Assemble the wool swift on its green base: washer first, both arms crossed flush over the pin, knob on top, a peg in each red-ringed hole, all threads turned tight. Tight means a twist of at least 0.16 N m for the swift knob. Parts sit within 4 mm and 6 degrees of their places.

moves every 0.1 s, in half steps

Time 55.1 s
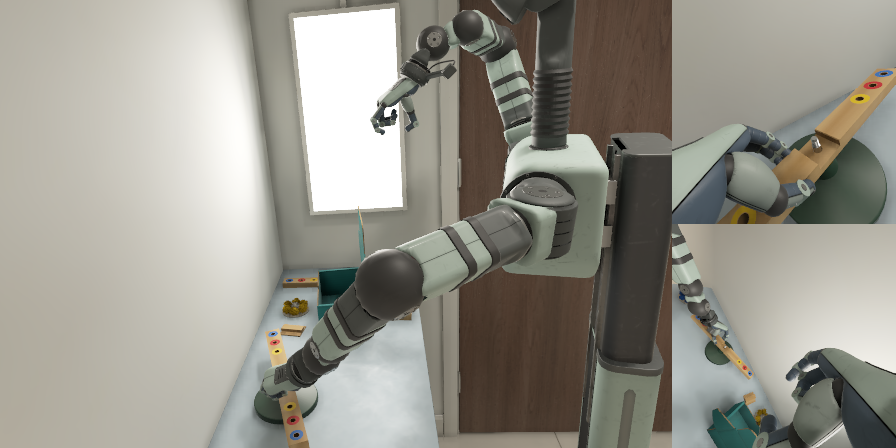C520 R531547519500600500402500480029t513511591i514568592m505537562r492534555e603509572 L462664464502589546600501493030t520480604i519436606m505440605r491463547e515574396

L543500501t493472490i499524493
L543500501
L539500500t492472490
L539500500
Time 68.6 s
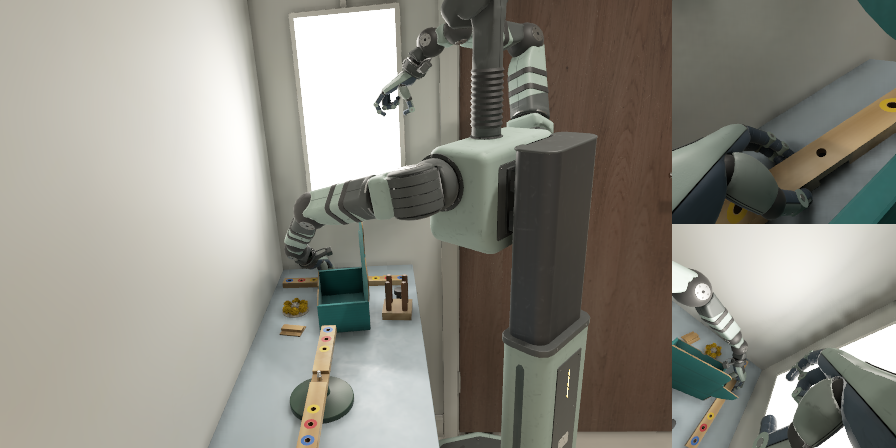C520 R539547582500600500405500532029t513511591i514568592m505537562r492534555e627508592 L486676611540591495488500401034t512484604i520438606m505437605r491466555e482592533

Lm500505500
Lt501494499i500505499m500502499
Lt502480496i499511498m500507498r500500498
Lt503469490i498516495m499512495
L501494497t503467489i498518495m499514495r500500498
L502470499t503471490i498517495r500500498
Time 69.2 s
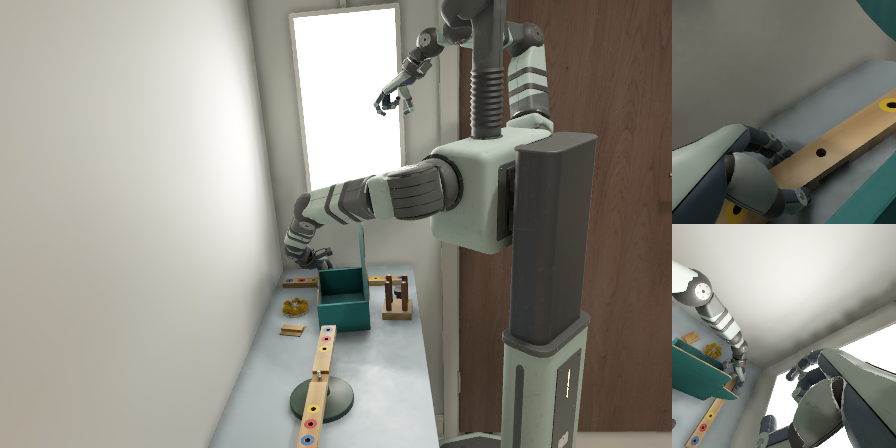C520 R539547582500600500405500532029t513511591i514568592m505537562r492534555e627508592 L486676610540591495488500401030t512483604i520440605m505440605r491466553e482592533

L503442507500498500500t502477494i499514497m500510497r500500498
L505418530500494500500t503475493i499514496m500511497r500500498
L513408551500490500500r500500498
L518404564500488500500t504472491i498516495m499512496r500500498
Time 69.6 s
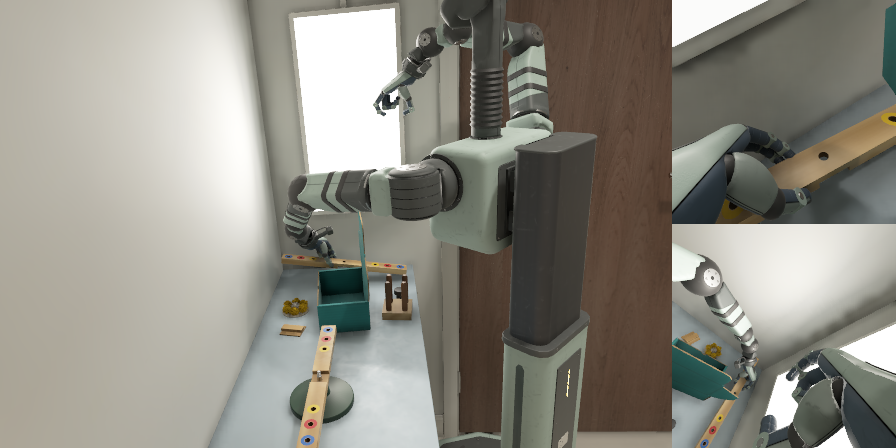C520 R539547582500600500405500532029t513511591i514568592m505537562r492534555e627508592 L487659618540591497493500400030t512483604i521441606m505440605r491466551e480581534

L524406563500488500500t504469489i498517495m499514495r500499498
L527400543500490500500t504467488i497518495r500499498e507446512
L534392515r500499498
L535388486i498518494r500499498
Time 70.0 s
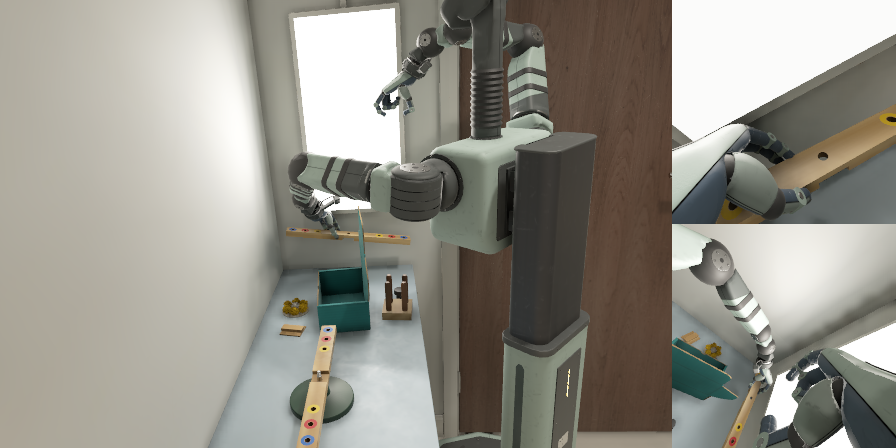C520 R539547583500600500405500532029t513511591i514568592m505537562r492534555e627508592 L492642626540591499499500400030t512483604i519440606m505440605r491465548e481568536

L539390472
L538392464499502498500
L538394460499504498500
L536398454499506498500
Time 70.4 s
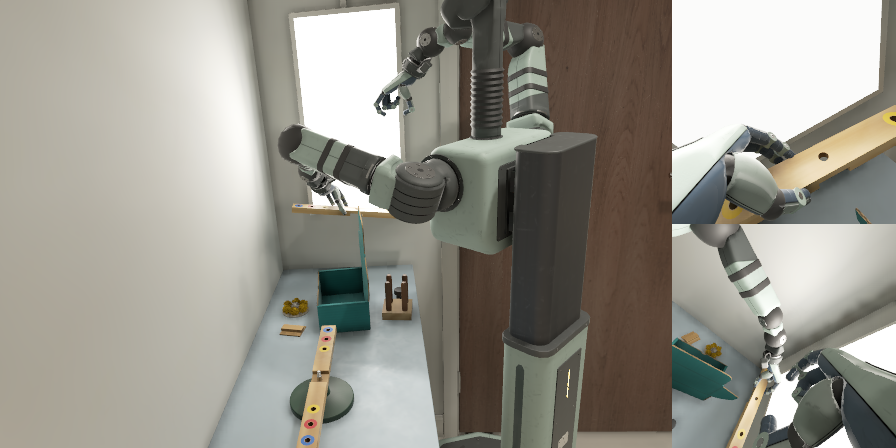C520 R539547582500600500405500532029t513511591i514568592m505537562r492534555e627508592 L500620619541591499498500400030t511483604i521441606m505440605r491464547e478550528

L537400451500506500500
L536400448500506500500e495444448
L534400444500506500500
L531402441499506498500t506467488
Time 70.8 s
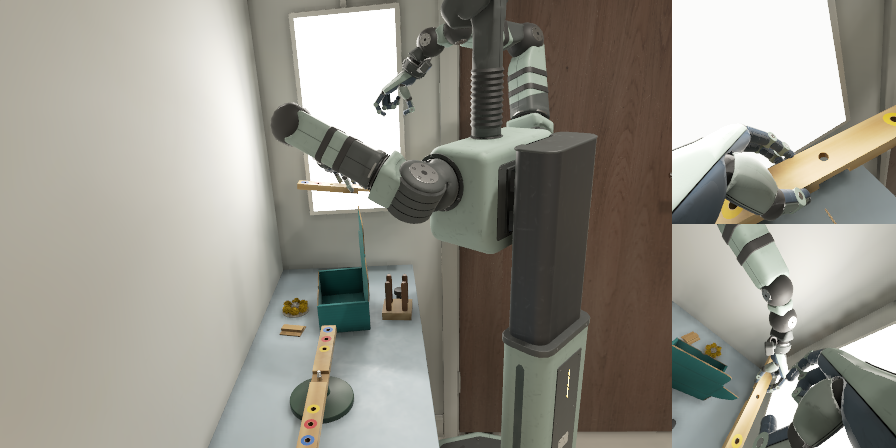C520 R539547582500600500405500532029t513511591i514568592m505537562r492534555e627508592 L508597607540592497493500400030t511483604i521441606m505440605r491464547e477538516

L528404440499506498500
L522408434499506498500
L513414428500506500500
L500432427500504500500
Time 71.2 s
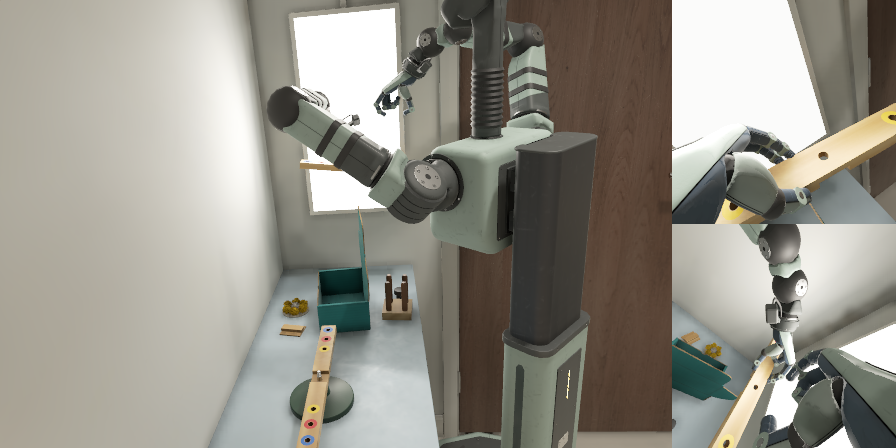C520 R539547582500600500405500532029t513511591i514568592m505537562r492534555e627508592 L512579593540591496489500401030t512483604i521441606m505440605r491464547e478528502

L492450435
L492472458499502498500
hold
hold
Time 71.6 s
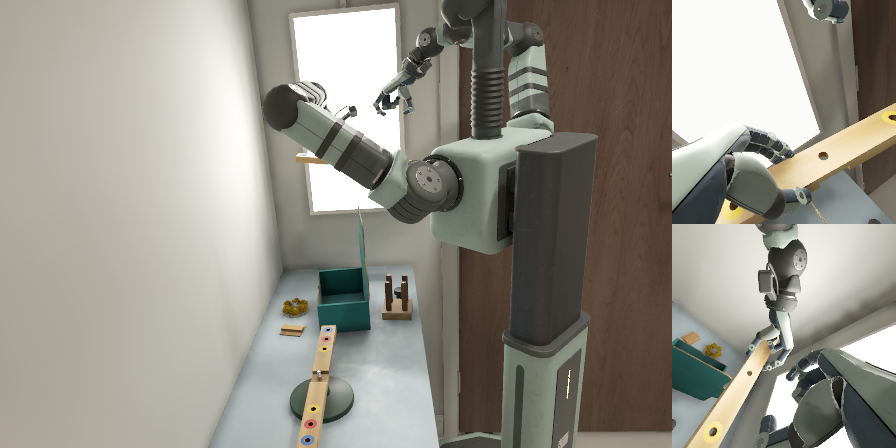C520 R539547582500600500405500532029t513511591i514568592m505537562r492534555e627508592 L511574586541591495488500401030t512483604i521441606m505440605r491464547e478527493

hold
hold
hold
hold
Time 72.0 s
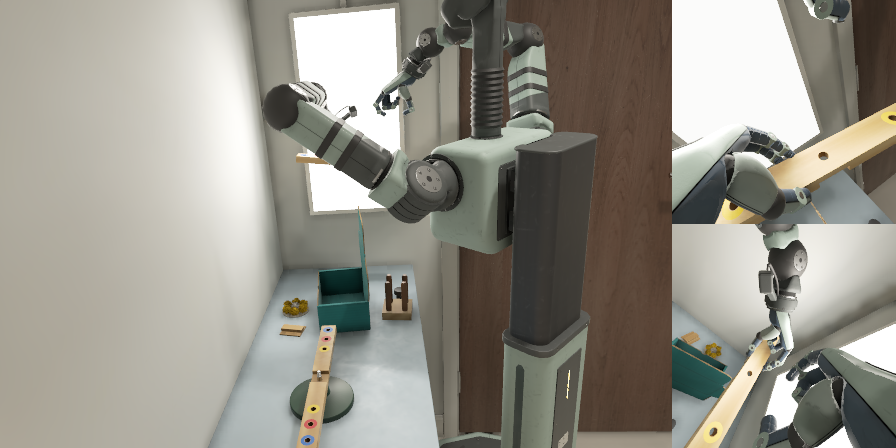C520 R539547582500600500405500532029t513511591i514568592m505537562r492534555e627508592 L511574586541591495488500401030t512483604i521441606m505440605r491464547e478527493

hold
L501498497
hold
hold
hold
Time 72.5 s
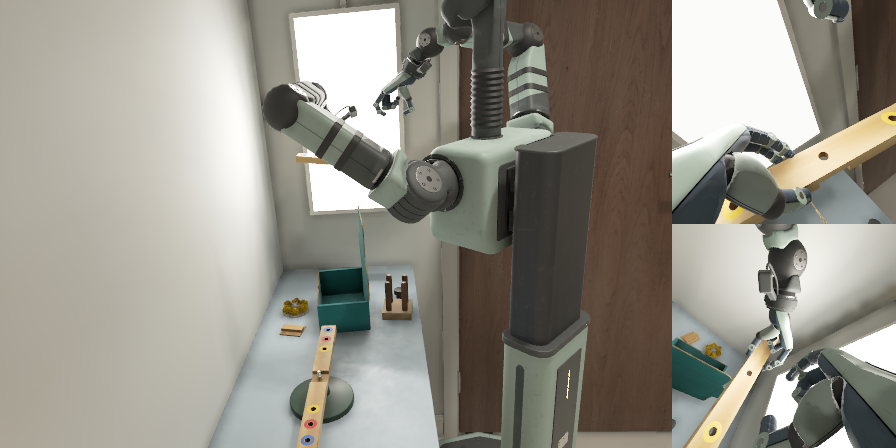C520 R539547582500600500405500532029t513511591i514568592m505537562r492534555e627508592 L511574586541591495488500401030t512483604i521441606m505440605r491464547e478527493

B498502503
B493508513
B484517528
B476526543
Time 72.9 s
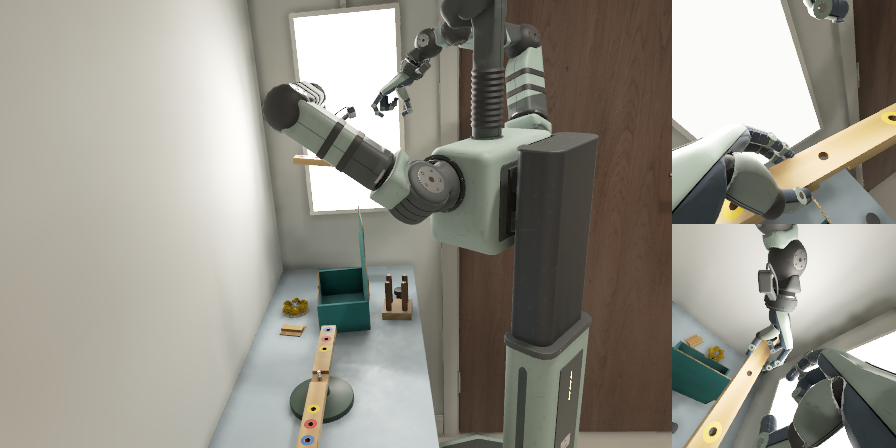C520 R536548578500600499404500528029t513511591i514568592m505537562r492534555e623508589 L508574581541591496492499400030t512483604i521441606m505440605r491464547e478527485

B468533555
B462539565
B457543572
B455545576
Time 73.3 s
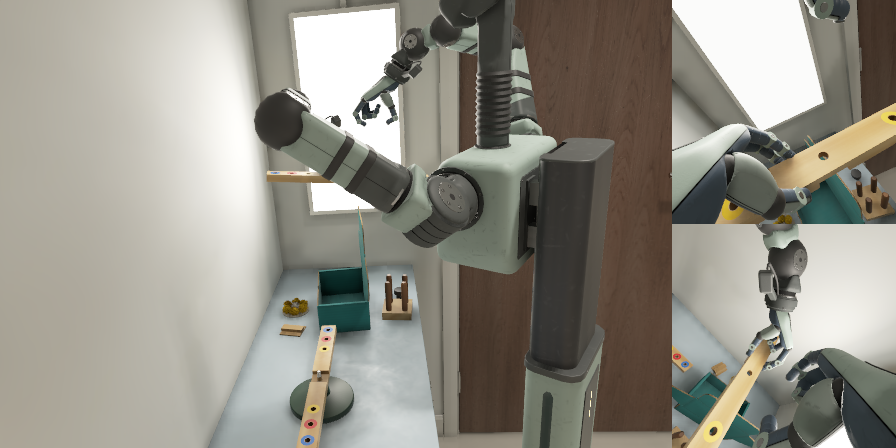C520 R522547544500600500401500510029t513511591i514568592m505537562r492534555e607508572 L494574541541591504510500400030t512483604i521441606m505440605r491464547e482527443

B455544576
B457543574
B460540569
B466535559
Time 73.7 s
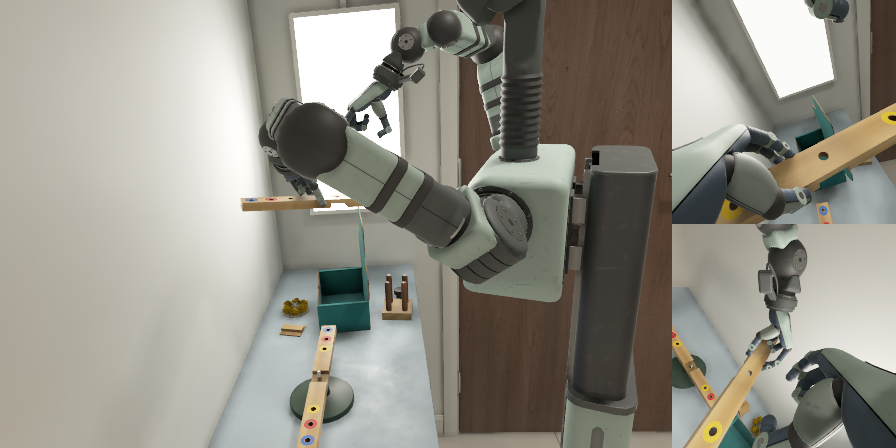C520 R515547508500600500400500492029t513511591i514568592m505537562r492534555e591508550 L488574500540591512529500404030t512483604i521441606m505440605r491464547e496527397

B473528548
L504498509498500501500t506467488i497519494m500513496 B481520534
B489512520
hold
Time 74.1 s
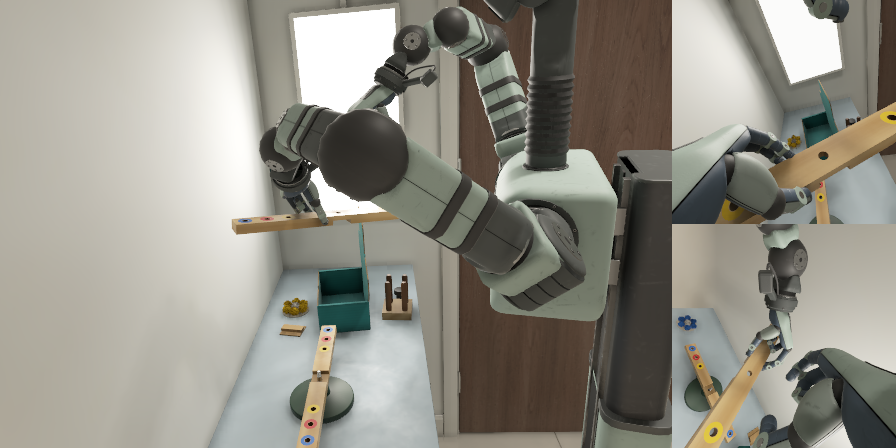C520 R514547483500600501402500479029t513511591i514568592m505537562r492534555e585508537 L488574472538591517541500409030t512483604i520441606m505440605r491464547e507526376

hold
hold
hold
hold
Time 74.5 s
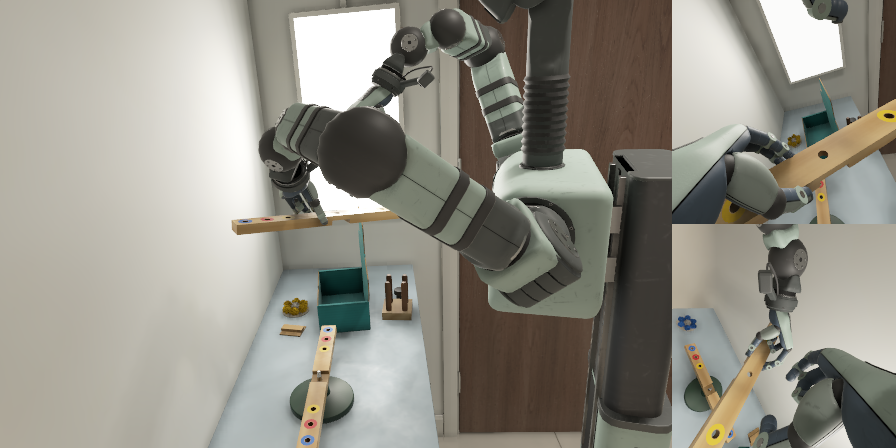C520 R513547484500600500402500479029t513511591i514568592m505537562r492534555e584508537 L488574473538591516541499409030t514483605i520441606m505441605r491464547e507526376

hold
hold
hold
hold
